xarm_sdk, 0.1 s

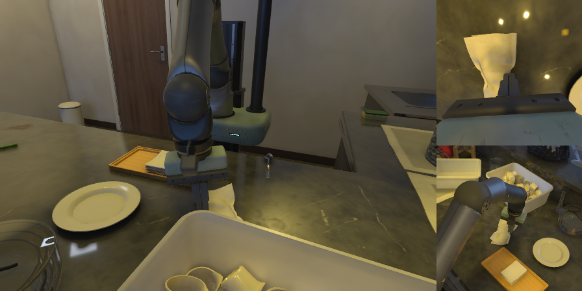R 614 187 29, -5 10 -99, 44 -89 -11, 1. Camera 987 349 346, -86 -30 -41, -34 94 2
arm.set_servo_cartesian([613.7, 186.9, 28.8, -173.7, 0.0, 26.3])
arm.set_gripper_position(6)

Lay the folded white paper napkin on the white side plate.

arm.set_servo_cartesian([635.1, 153.7, 39.5, -166.5, 0.4, 25.5])
arm.set_gripper_position(0)
